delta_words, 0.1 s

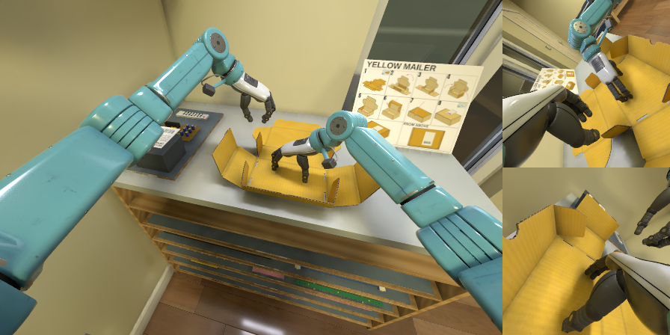R 119 419 430, -1 100 2, -84 -2 55, 88, tips 15 -7 124, 21 96 126, 4 97 125. L 19 288 536, 6 97 22, -100 4 7, 27, tips 15 -26 125, 21 -68 125, 4 -68 125. Base. Head 14 43. Camera 1315, 0 68 73, 100 0 0

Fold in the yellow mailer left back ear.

R right 3 down 15 near 1 tipnear 1 close 15t500504501i500500500m500500501 L right 10 down 35 away 21 tipaway 1 ccw 1 tipright 2 close 1t500500500i500501501m500500500 B500500500
